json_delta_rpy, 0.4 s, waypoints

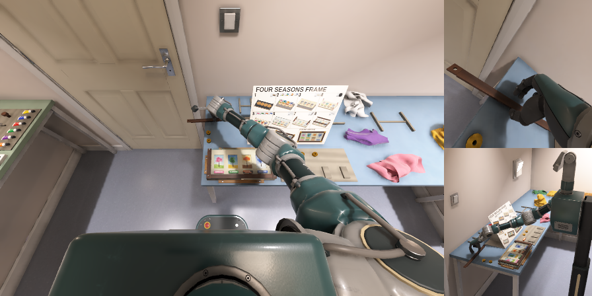R 685 43 814, 1 0 -100, 100 6 1, 32, tips 15 23 124, 24 70 125, 6 70 125, -10 40 66, -21 39 59. Base. Head 0 62. Camera 119 -1 1494, 47 0 -88, 0 -100 0

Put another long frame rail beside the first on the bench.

{"arm": {"position": {"x": -0.8, "y": -0.7, "z": 1.3}, "thumb": {"thumb_x": -0.2, "thumb_y": 0.0, "thumb_z": 0.1}, "index": {"index_x": 0.0, "index_y": -0.2, "index_z": 0.4}, "middle": {"middle_x": 0.4, "middle_y": 0.7, "middle_z": 0.6}, "ring": {"ring_x": -0.1, "ring_y": 0.1, "ring_z": 0.1}, "little": {"little_x": 0.1, "little_y": 0.1, "little_z": 0.3}}}
